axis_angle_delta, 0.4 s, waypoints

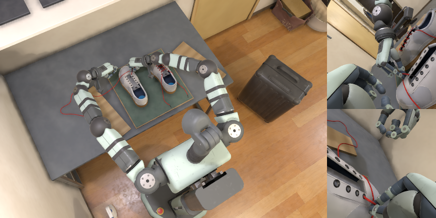R 662 -28 846, 11 21 -97, 66 71 23, 0, tips 12 34 105, 14 43 106, 5 37 58, -8 34 52. L 658 86 913, 5 -31 -95, -26 91 -31, 0, tips 15 -30 91, 16 -48 92, 5 -36 63, -8 -34 56. Base. Camera -30 280 2260, 27 -23 -94, -51 -86 6

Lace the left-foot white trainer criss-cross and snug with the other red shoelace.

right position: 0.0 0.0 0.0; gripper: 0.6; thumb: 0.0 -0.8 0.0; index: -0.2 1.0 0.0; middle: 0.0 0.0 0.4; ring: 0.0 0.0 0.4
left position: 0.0 0.0 0.0; thumb: 0.0 0.0 0.0; middle: 0.0 0.0 -0.1; ring: 0.0 0.0 -0.1
base: 0.0 0.0 0.0
